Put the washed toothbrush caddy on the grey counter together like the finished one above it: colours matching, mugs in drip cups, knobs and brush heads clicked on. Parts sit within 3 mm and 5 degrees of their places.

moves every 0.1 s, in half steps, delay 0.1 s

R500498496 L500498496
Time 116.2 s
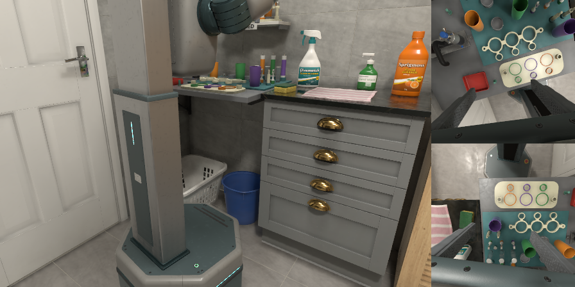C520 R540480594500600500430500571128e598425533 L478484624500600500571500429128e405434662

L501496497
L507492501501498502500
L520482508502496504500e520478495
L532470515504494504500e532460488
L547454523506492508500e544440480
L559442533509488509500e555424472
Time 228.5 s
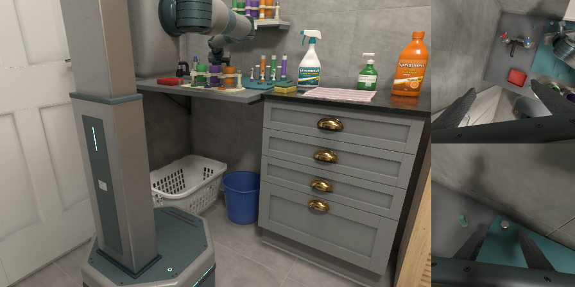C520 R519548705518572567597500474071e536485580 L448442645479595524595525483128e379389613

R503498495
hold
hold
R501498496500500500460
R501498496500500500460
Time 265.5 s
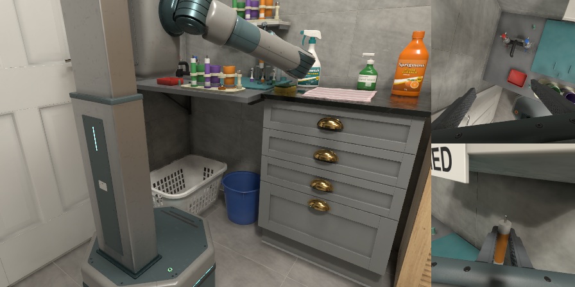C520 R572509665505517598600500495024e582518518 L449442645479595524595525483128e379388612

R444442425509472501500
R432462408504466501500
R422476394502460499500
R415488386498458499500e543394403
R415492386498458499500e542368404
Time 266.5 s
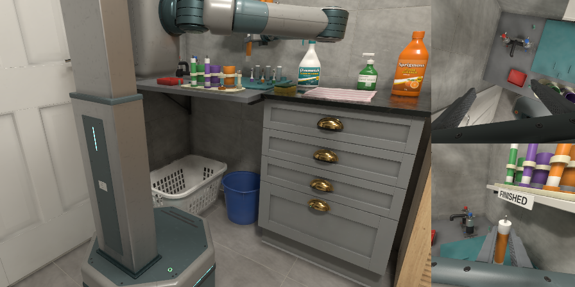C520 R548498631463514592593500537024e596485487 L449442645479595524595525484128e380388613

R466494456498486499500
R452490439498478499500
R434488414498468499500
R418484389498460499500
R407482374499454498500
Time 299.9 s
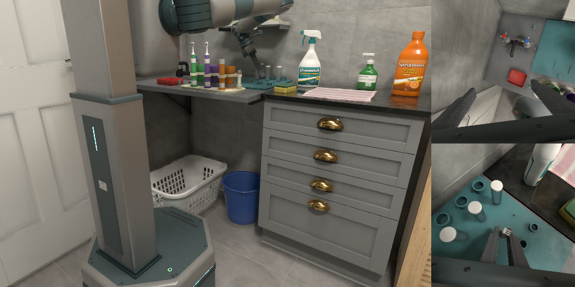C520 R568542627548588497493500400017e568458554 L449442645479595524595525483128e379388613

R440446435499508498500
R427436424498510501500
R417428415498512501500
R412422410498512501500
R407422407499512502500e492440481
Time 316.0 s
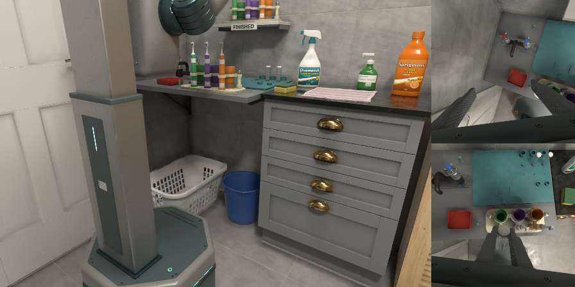C520 R478480598522595520568500427025e540410549 L448442645479595524595525483128e380388613

hold
R501500498
hold
hold
hold
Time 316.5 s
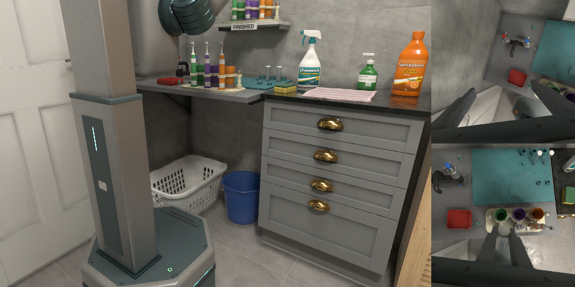C520 R478480598522595520568500427025e540410550 L448442645479595524595525483128e380388613

R501496498505500496500
R501494498510500491500
R504490501519500480500
R505488503525500471500
R505486503529500466500
R507486502533500465500
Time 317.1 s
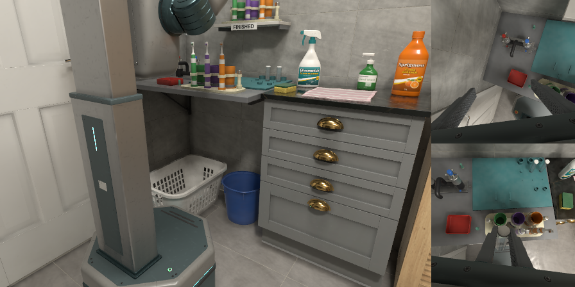C520 R479479599529591528568500427025e536406548 L449442645479595524595525483128e380388613

R507486502534500462500
R509490501536500462500
R507498502535500464500
R505508503532500467500
R504522501523500474500
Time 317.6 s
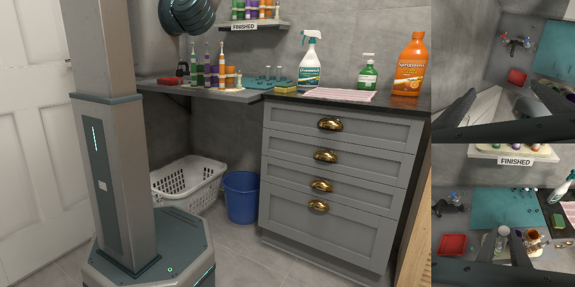C520 R480478600552570549568500427025e518396547 L448442645479595524595525483128e380388613

R504532499516500483500
R501528498510500491500
hold
R501506496
hold
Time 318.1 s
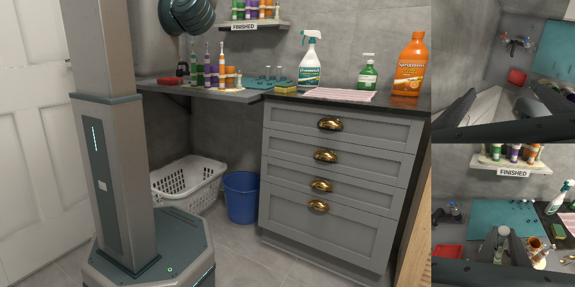C520 R481482601559560555568500427025e511396550 L448442645479595524595525483128e380388613

hold
hold
R499496496490500509500
R496494493481500520500e557508487
R495490491473500529500
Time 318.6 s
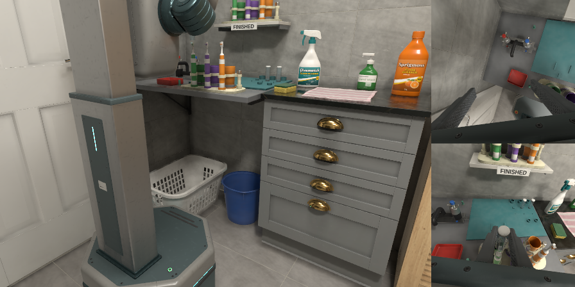C520 R480482600558562554568500427025e511396551 L448442645479595524595525483128e380388613

R495490489470500532500
R493488490471500534500
R491488490471500534500
R491486490471500534500
R491490490470500532500
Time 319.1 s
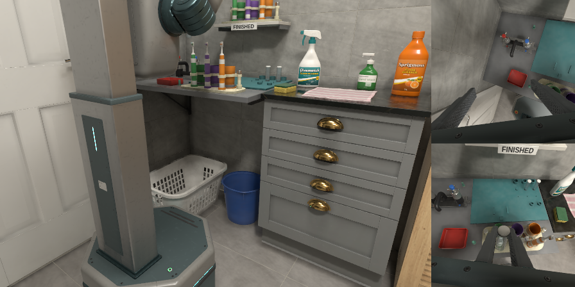C520 R479481599542582539568500427025e526400548 L449442645479595524595525483128e380389613

R495510491478500524500
R498534492
R498556494
R499562496
R499554496
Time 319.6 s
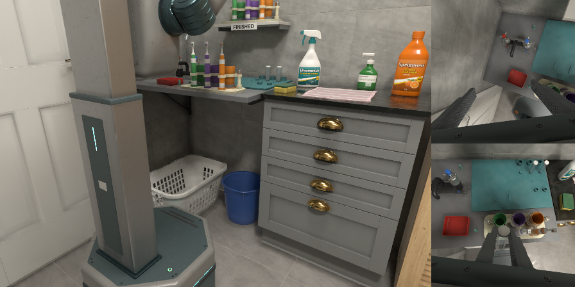C520 R478486598531591529568500427025e535406550 L449442645479595524595525483128e380389613

R501542498
R501534498
R501532496
R501524496
hold
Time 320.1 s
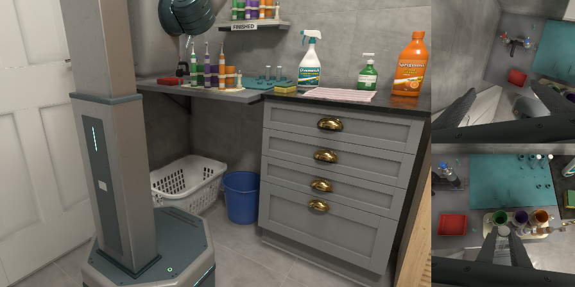C520 R478495598531591528568500427025e535411554 L448442645479595524595525483128e380389613

hold
hold
hold
R499498498500500500520
hold
hold
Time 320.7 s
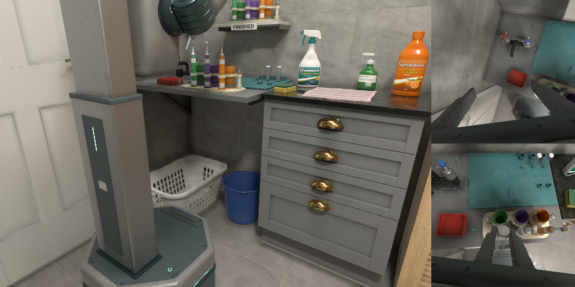C520 R478495598531591528568500427043e535411555 L448442645479595524595525483128e380389613

hold
R501496496
R501480496
R501460498
R504442499
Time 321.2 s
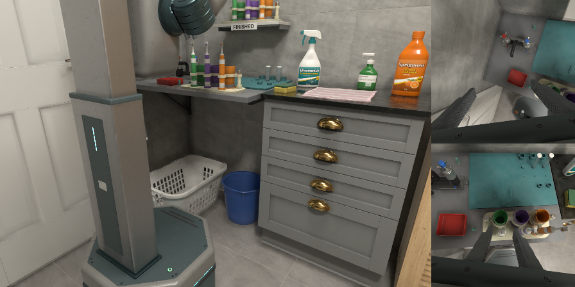C520 R478494598531591528568500427045e535410554 L448442645479595524595525483128e380389613

R511434501502498499500
R530444510503494497500
R555464521505490494500
R584488535508488491500e561516469
R608510544510484491500e580532467
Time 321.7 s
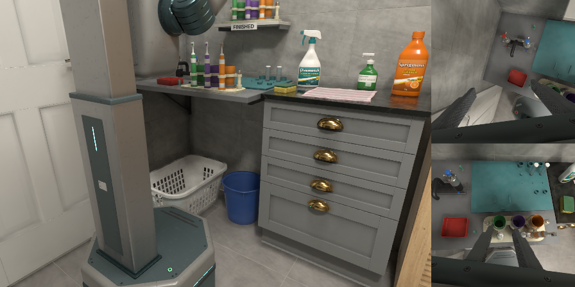C520 R481484600531590530570500428045e538408549 L448442645479595524595525483128e380389613

R622524550514482490500
R627534553514480490500
R628540555513480488500
R626544556513480488500
R623546554515480489500e587570457
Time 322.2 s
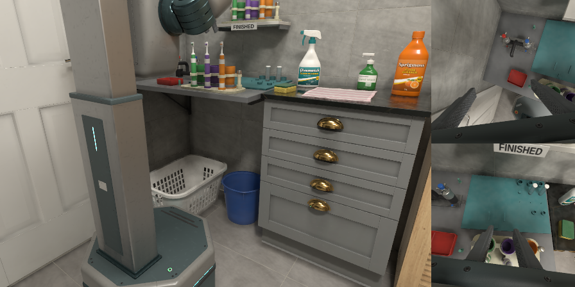C520 R504489610533585541578500437045e555416543 L449442645479595524595525483128e380388613

R623546554515480489500e585570451
R623546554516480491500e580572448
R625546554516482491500
R623546554516482491500
R623548552516482491500
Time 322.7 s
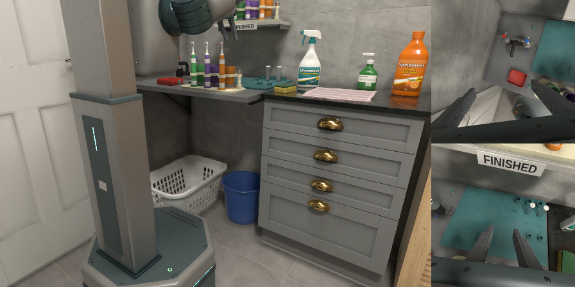C520 R529498622532579553586500448045e572430533 L449442645479595524595525483128e379388613

R623548554516480491500e561580446
R623548552516480491500e554574444
R621548553517480493500
R619550553517480493500
R617556554515482493500
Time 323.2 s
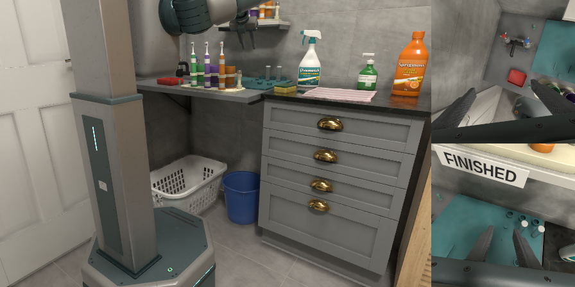C520 R555509634527571565592500461045e586448521 L449442645479595524595525483128e379388613

R614560551515482493500e530574468
R604564545515484495500e523572478
R590564539513486496500e518562482
R561560527510490497500
R536552516
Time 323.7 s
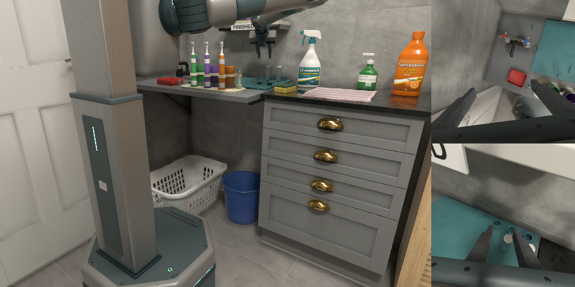C520 R575521643522564574596500471045e590459516 L449442645479595524595525483128e379388613

R515534508504498499500
R505518503
hold
hold
hold
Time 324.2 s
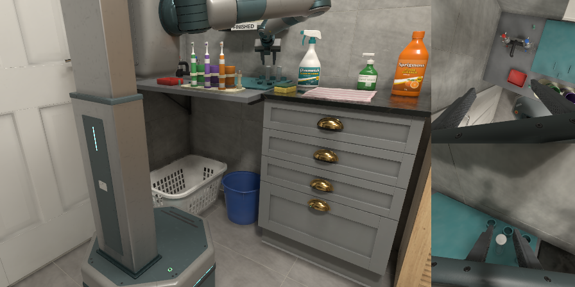C520 R580528646521562576596500474045e591465516 L449442645479595524595525483128e379389612

hold
hold
hold
R496496501
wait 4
R498516499
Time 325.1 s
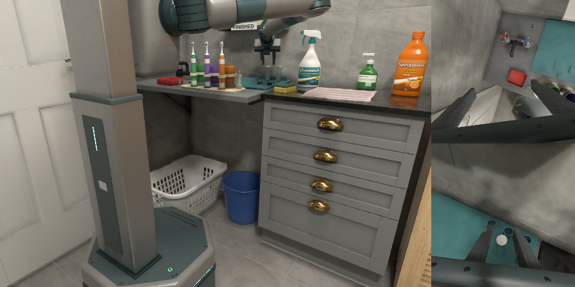C520 R580528646521562576596500474045e591465516 L449442645479595524595525483128e380389613

R497534497
R497550497
R499552498e500536508
R499538498e500524506
hold
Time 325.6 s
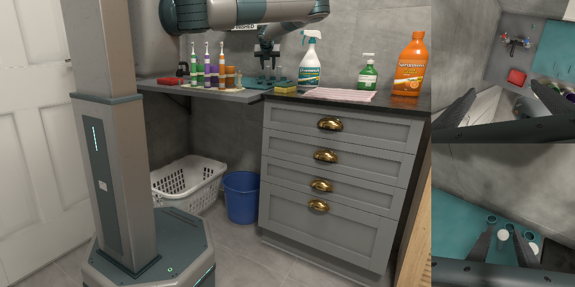C520 R579535646521562576596500474045e591470517 L449442645479595524595525483128e380389613

R498506499502498499500
hold
hold
hold
R499498498500500500477
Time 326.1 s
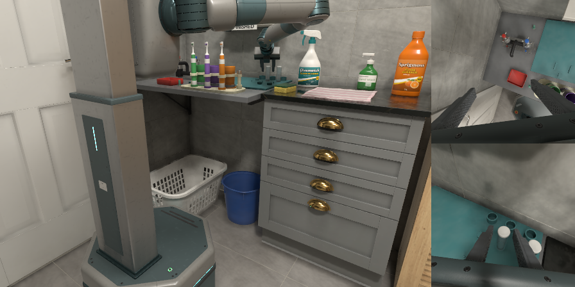C520 R579537646520561576597500474045e591472517 L449442645479595524595525483128e379389612

hold
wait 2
R498496499
R498486499
R498476499
R498466499
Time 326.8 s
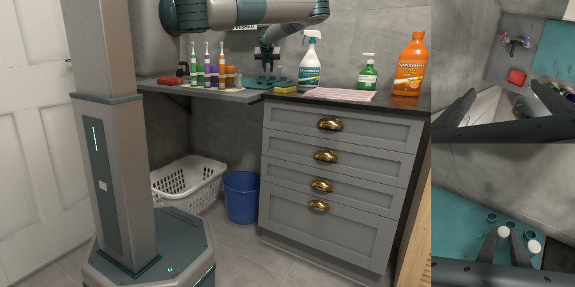C520 R579537646520561576597500474025e591472517 L449442645479595524595525483128e380389613

R497462497
R492458494500498500500
R483456491500494500500e500466492
R469448482500486500500
R454440474500478500500
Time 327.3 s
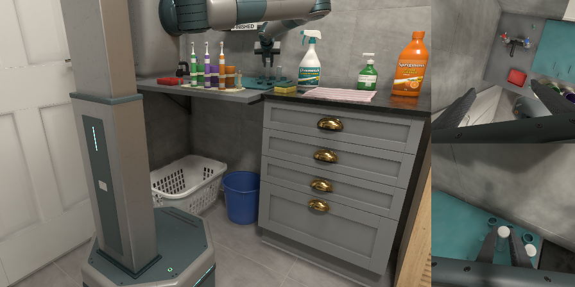C520 R578529645519561577597500476025e591466514 L449442645479595524595525483128e379388613

R438434462500468500500
R420428451501460502500e501438449
R407426443501454502500
R399426437501450502500
R394430434498448501500
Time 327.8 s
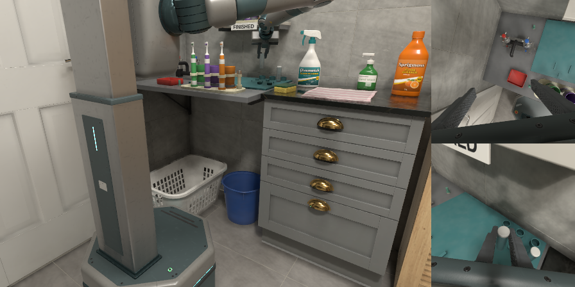C520 R567517638503561579600500496025e592457506 L449442645479595524595525484128e379388613

R392432433500446500500e492438452
R389432432500446500500
R388434430500446500500
R390434429500446500500
R390436427501444502500
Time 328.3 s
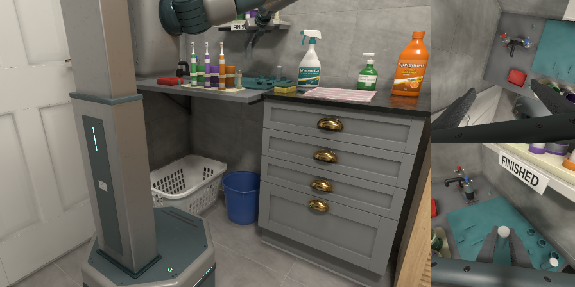C520 R546504625476561575595500531025e591446496 L449442645479595524595525483128e380388613

R390436427501444502500
R389436425501444502500
R389436425501444502500
R389438423498444501500e502510512
R390438423498444501500
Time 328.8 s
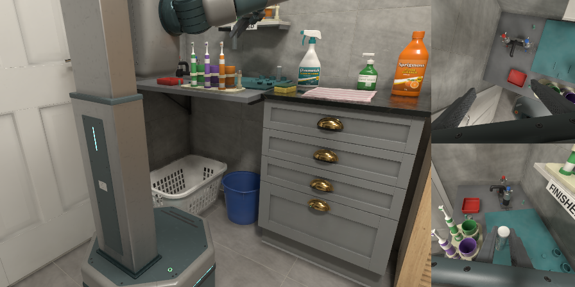C520 R526492611451561562578500562025e592450491 L449442645479595524595525483128e380388613

R392440422500444500500
R397444425501446502500
R402452427501448502500
R415462434501454502500e495502539
R426474443498460501500e495498539
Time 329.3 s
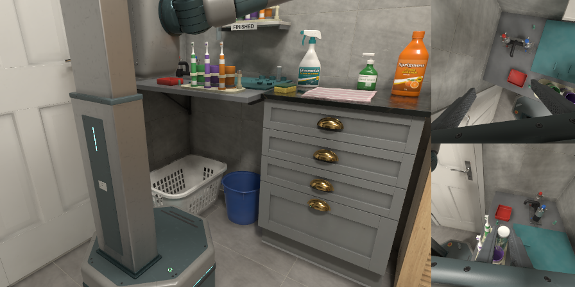C520 R504480595431561538548500588025e592450497 L449442645479595524595525484128e380388613

R440490454498468501500e496502535
R451504463500474500500e497506530
R465518475500482500500
R480526483
R489522491
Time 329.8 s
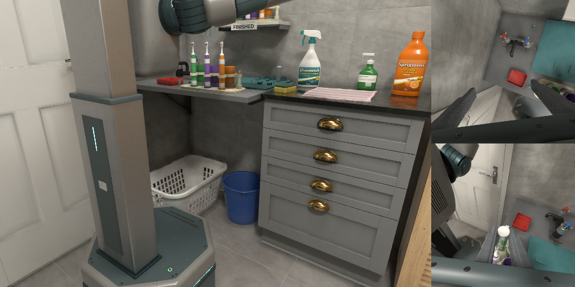C520 R494479588425561525531500595025e591450501 L449442645479595524595525483128e380388613

hold
hold
hold
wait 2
R499504498
R499510498
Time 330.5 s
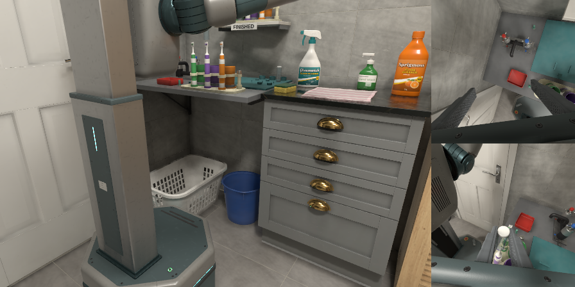C520 R493482587424561523529500596025e592452502 L449442645479595524595525483128e380388613

R499516498
R498522499
R498540499
R498558501
R500568500
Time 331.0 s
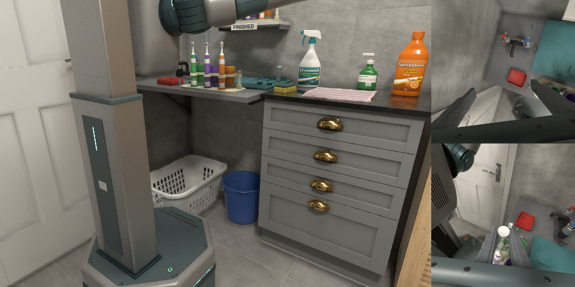C520 R493487587424561523529500596025e592455502 L449442645479595524595525484128e380388613

R500568500
R499556498
R499542498
R498534499e502514501
R498534499e502512501
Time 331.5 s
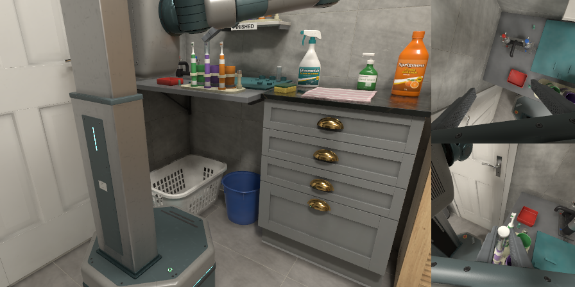C520 R493498587424561523529500596025e593460502 L449442645479595524595525483128e380388613

R498526499
hold
hold
hold
hold
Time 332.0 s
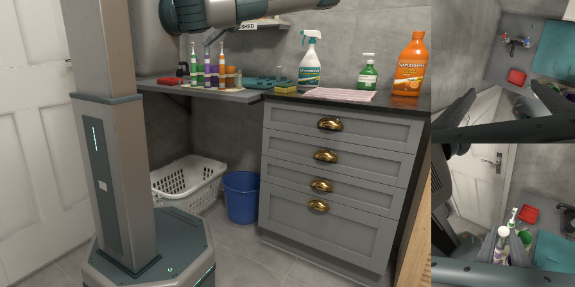C520 R493503587424561523529500596025e594462503 L449442645479595524595525483128e380388613

R499498498500500500520
hold
hold
hold
R498496499
R498478499
